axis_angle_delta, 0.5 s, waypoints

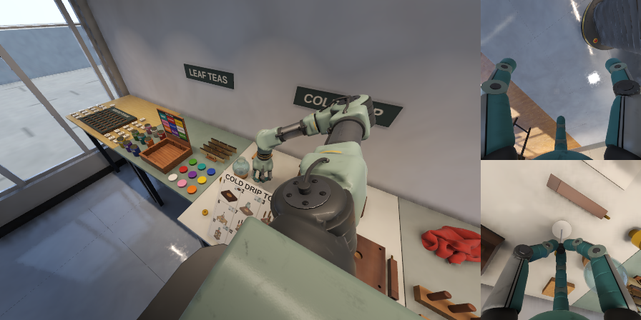R 263 -549 90, 0 0 -100, 100 -5 0, 10, tips 0 -13 146, 12 6 146, -10 6 147. L 95 538 373, 0 0 -100, 0 -100 0, 142, tips 0 82 147, 71 -41 147, -71 -41 147. Base. Head -57 43. Camera 69 -70 696, 40 -61 -69, -84 -55 0

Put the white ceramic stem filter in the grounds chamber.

right position: 0.0 0.0 1.4; gripper: 0.0; thumb: 0.0 0.4 -0.2; index: -0.4 -0.3 -0.3; middle: 0.6 -0.4 -0.3
left position: 0.0 0.0 0.0
base: 0.0 0.0 0.0
